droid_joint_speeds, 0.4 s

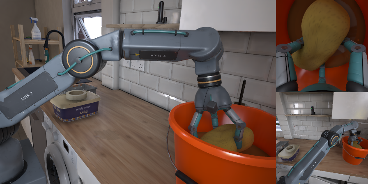R joints 43 47 41 -37 92 -161, 536 -495 198, 7 -28 -96, -1 96 -28, 86, tips 0 -53 147, 44 26 147, -43 26 147. Torso joints 502. Camera 71 -705 461, 61 73 -29, 78 -63 5

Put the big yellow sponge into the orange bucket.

[0.00, 0.02, -0.01, -0.01, 0.00, 0.00, 0.10, 0.000, -0.056, -0.001, 0.053, 0.029, -0.001, -0.051, 0.028, 0.000, 0.000]
